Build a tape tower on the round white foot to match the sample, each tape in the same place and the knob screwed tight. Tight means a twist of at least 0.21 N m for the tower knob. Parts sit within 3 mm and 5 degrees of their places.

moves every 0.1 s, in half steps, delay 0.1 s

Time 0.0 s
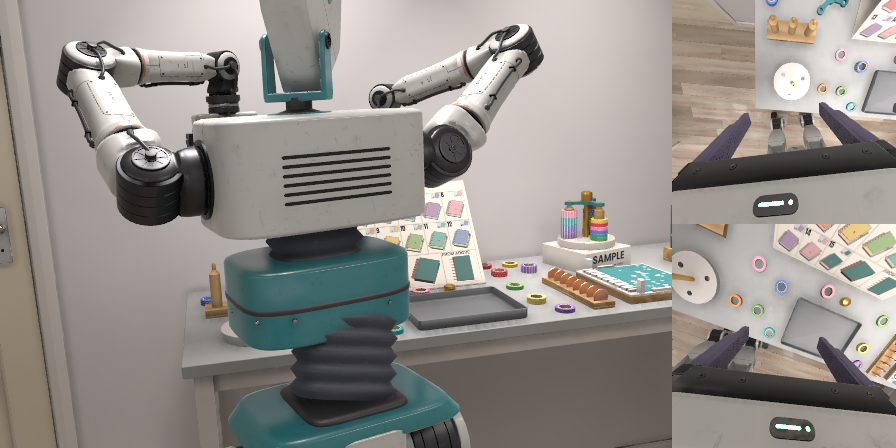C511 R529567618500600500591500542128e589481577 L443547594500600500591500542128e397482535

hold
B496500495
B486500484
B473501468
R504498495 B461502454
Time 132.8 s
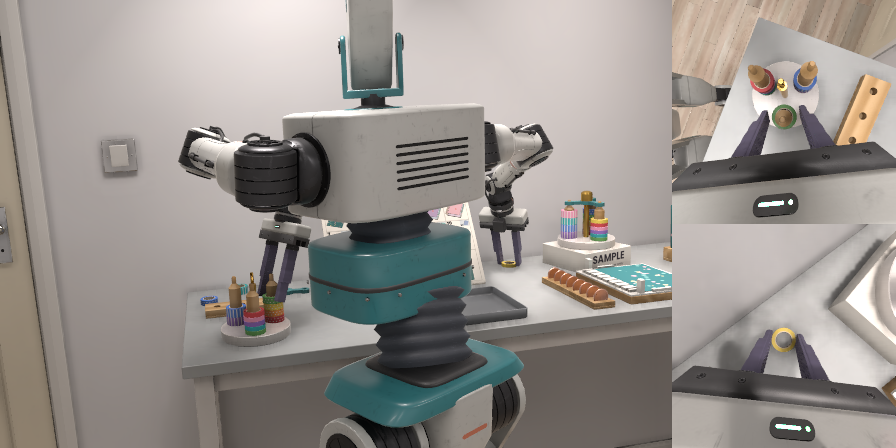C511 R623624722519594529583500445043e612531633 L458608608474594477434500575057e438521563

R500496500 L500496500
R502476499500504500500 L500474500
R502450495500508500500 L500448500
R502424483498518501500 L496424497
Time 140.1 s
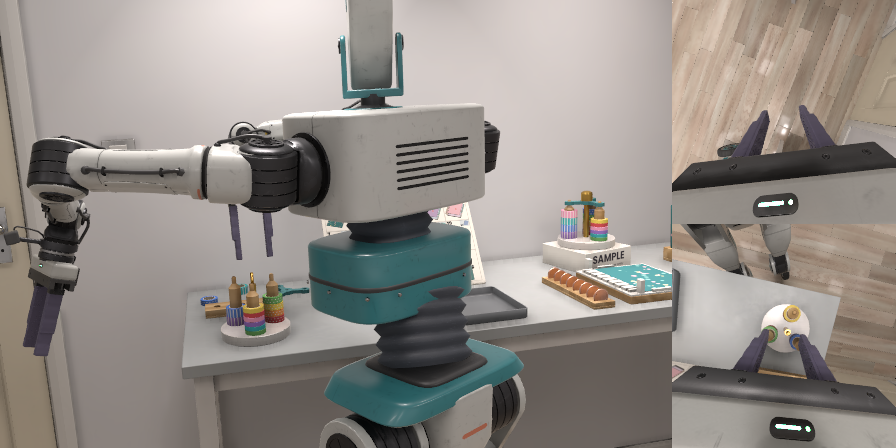C511 R452584610505598482405500469056e523513633 L351609548474594478435500576057e396520498

R502550576516478505500
R500540543511486503500
R499520516
R499508503
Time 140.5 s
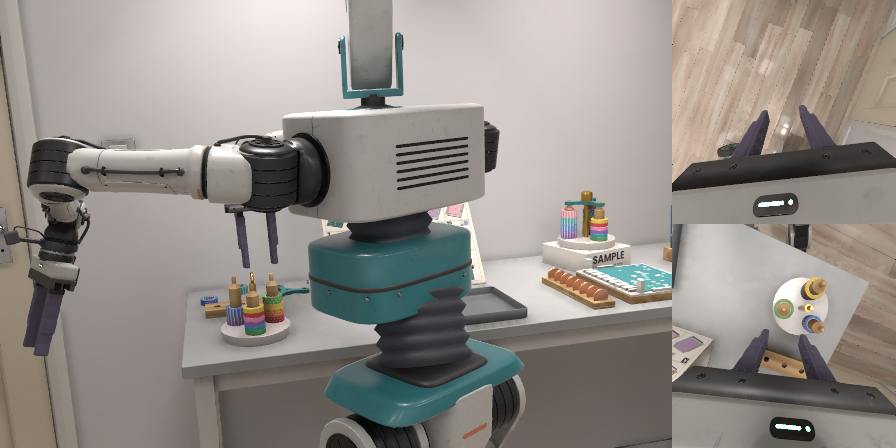C511 R453592620505599490409500459056e524516635 L351609548474594478435500576057e396519498

hold
hold
hold
B500500497
B500500489
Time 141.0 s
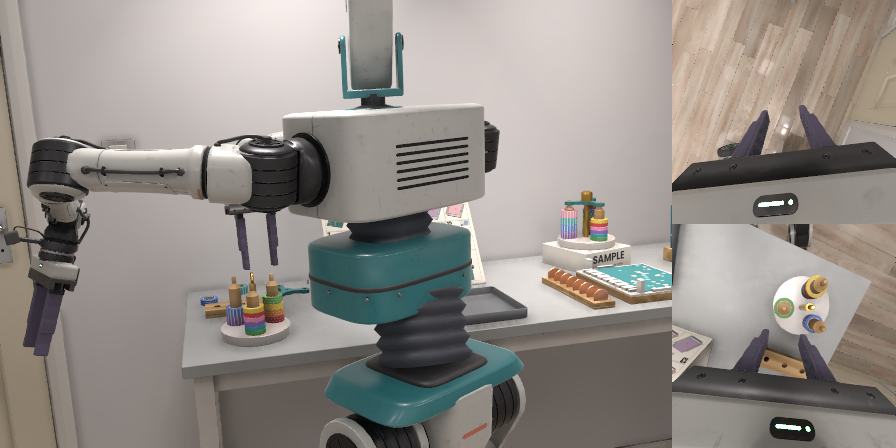C511 R453592620504599490409500459056e524516635 L351609548474594478435500576057e396519498

B500500478
R501500502 B500500466
R502500504 L502500504 B500500456
B500500446
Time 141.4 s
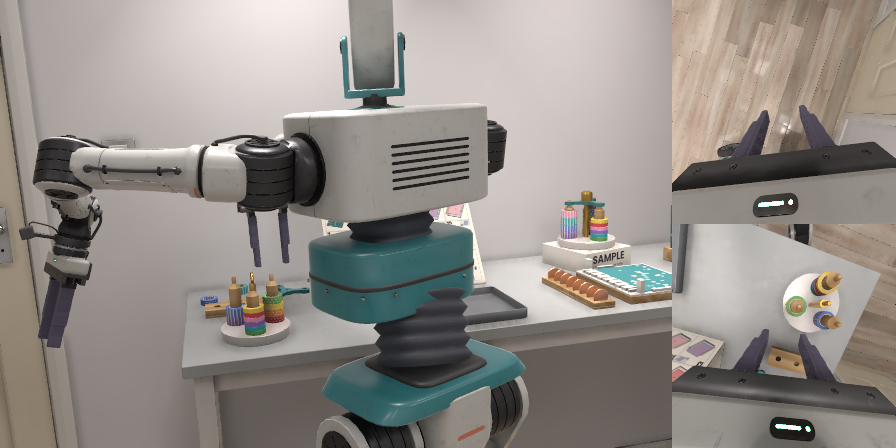C511 R463592627503599490405500468056e535516635 L354609565472594481443500582057e394520511

B500500438
R502500499 L501498502 B500500432
R502500499 B500500428
B500500424
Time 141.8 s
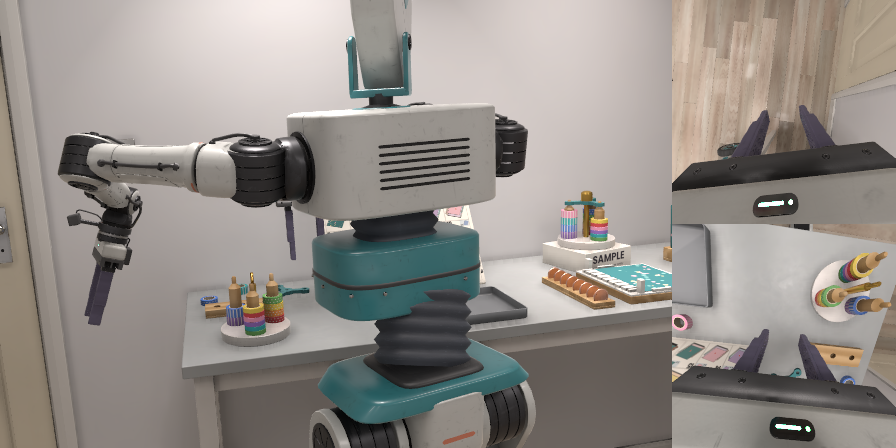C511 R485592638501599489401500488056e558516631 L367609600469594487460500592057e395520539

B500500423
B500500424
L500500500 B500500427
B500500431
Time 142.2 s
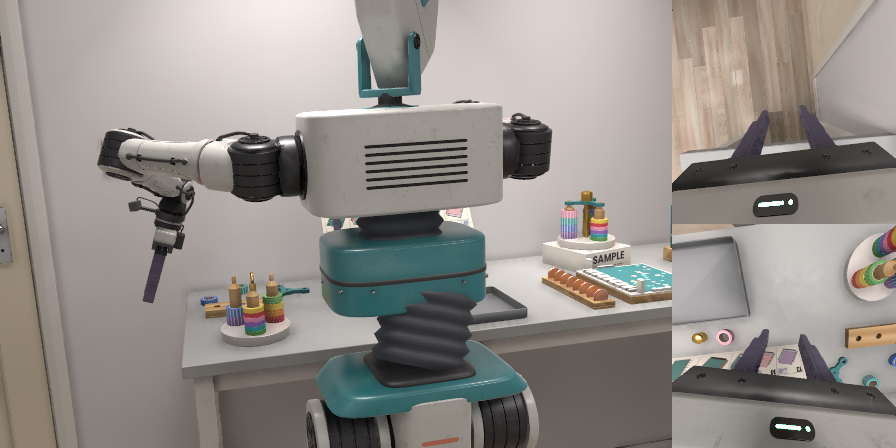C511 R514592645498599489401500512056e582516621 L389609635467594494483500599057e402520569

B500500436
B500500444
B500500453
L497500499 B500500464
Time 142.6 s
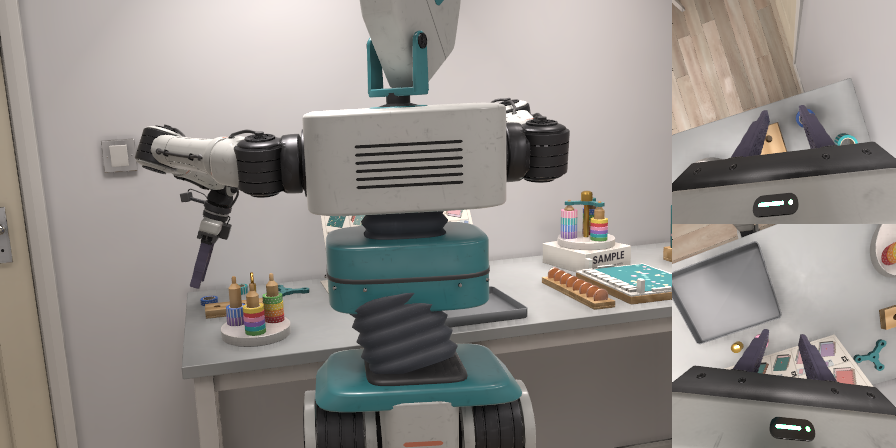C511 R533592646497599490404500527056e596516612 L409609656466594499499500600057e410520587

B500500474
R498500501 L497500499 B500500486
R496500500 L496500497
R497500499
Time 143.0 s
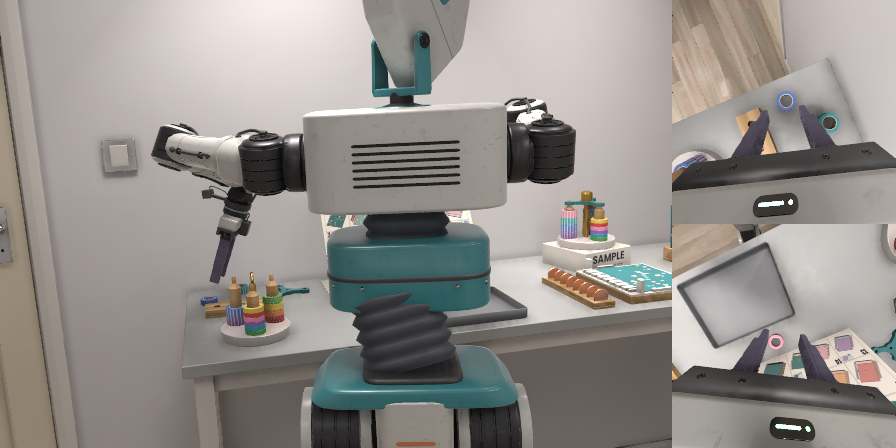C511 R541592645496599490406500534056e603516606 L418609663466594502505500600057e415519596

hold
hold
hold
hold
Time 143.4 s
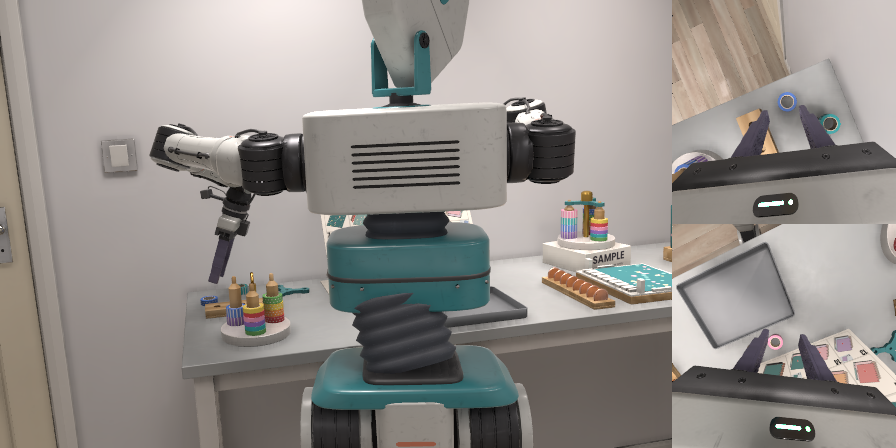C511 R541592645496599490406500534056e603516606 L417609663466594502505500600057e415519596

hold
R510500511 L490490503500496500503
R521506523502496499508 L479486507500492500510
R530536532506490499500 L468504512500488500500
R532566535510486497510 L464526512500486500500
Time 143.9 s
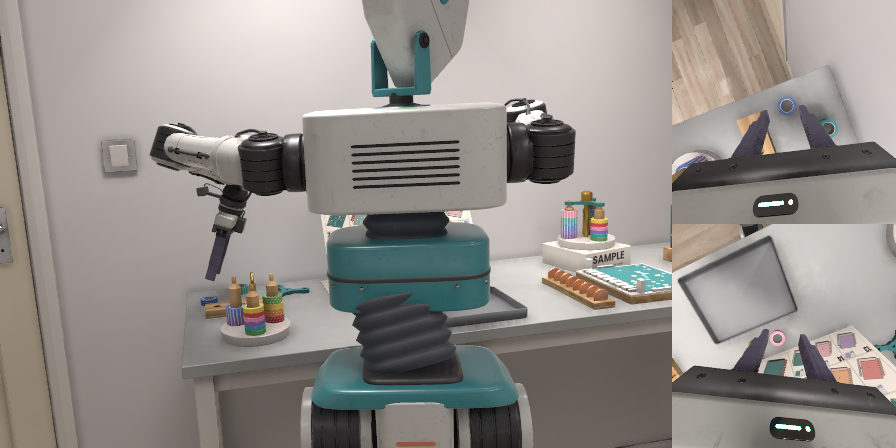C511 R545595649497600492405500530056e603518606 L413608664466594500500500600065e416520596

R527584533512486496500 L475528509500488500500
R514584527512486496500 L490520503501492502500
R507562517508488498500 L498512501
R502536508506494499500 L500506500500500500500
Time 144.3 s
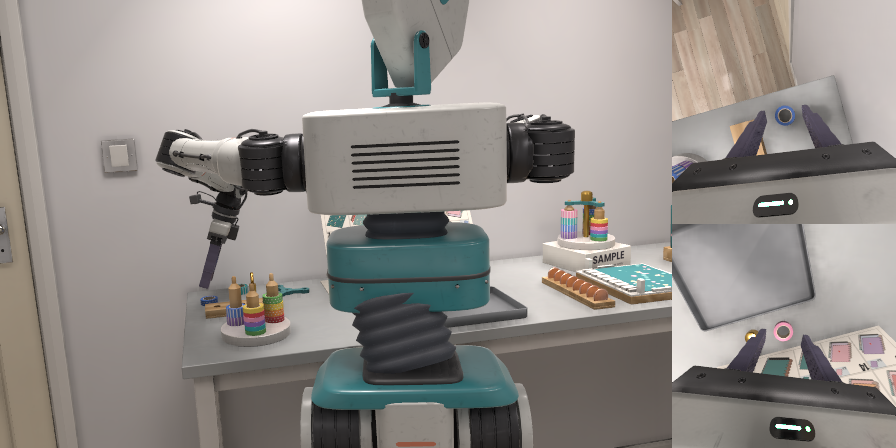C511 R549612655500600498402500520066e602526607 L410613665466594498493500600067e418523598

R501518502
R500508500 L500500500
hold
hold
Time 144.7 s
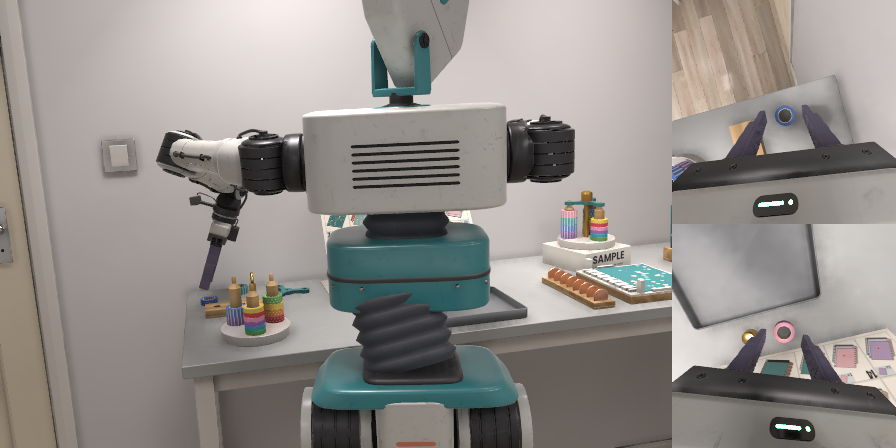C511 R549614656500600500402500520066e603527607 L410613665466594498493500600067e418523598

hold
L500522500
L502544499
R500500500 L502550499
L500544500
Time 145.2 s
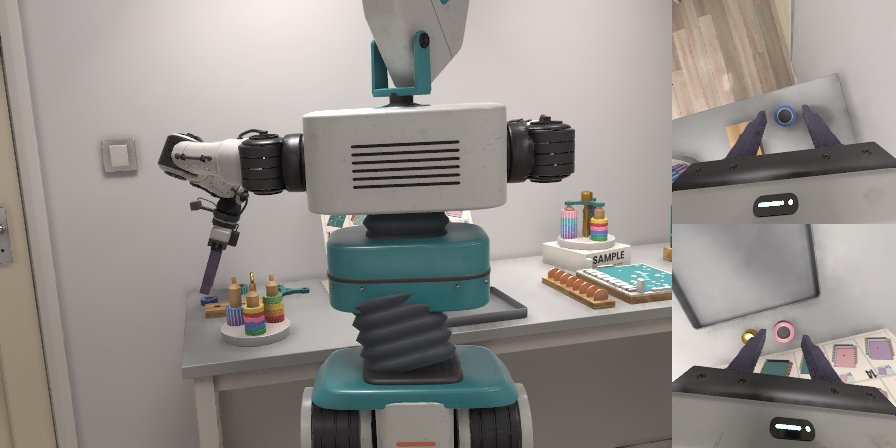C511 R549614656500600500402500520066e603527607 L410618665466594498493500600067e419525599

L500528500
L500512500
L501502502
hold
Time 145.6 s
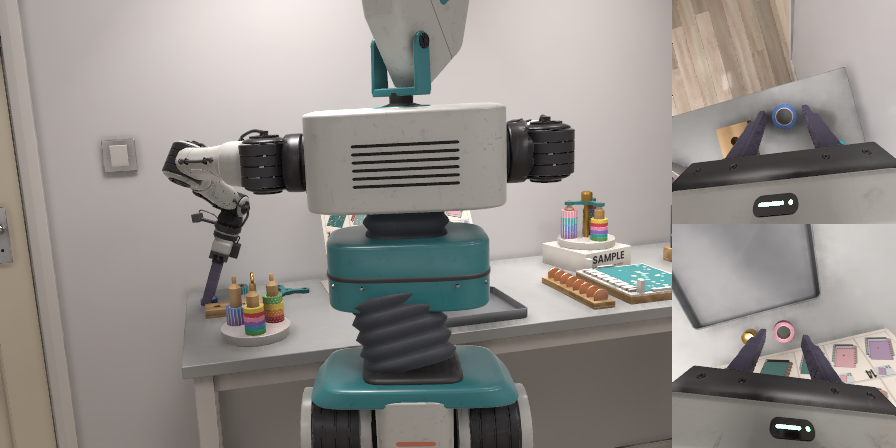C511 R549614656500600500402500520066e603527607 L410624665466594498493500600067e420529600

L500500500500500500463
hold
hold
hold
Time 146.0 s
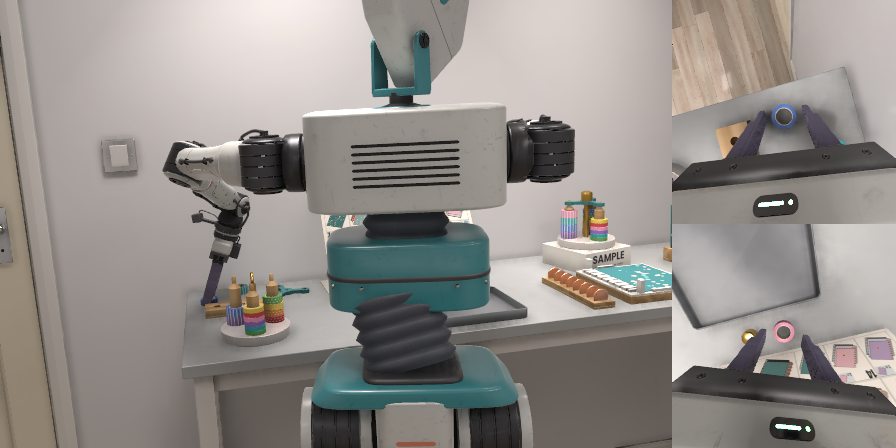C511 R549614656500600500402500520066e603527607 L410625665466594498493500600052e420529600

hold
hold
L500496500
L502474499500498500500
L504448495500494500500
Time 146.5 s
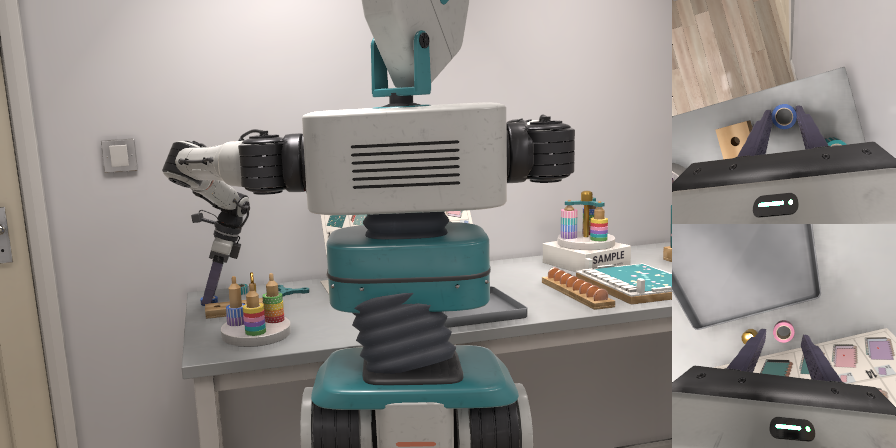C511 R549614656500600500402500520066e603527607 L410624665466594498493500600045e419528600

L519428481500488500500
L535420463498484501500
L550430444498482501500
L563444431497480499500e480460474
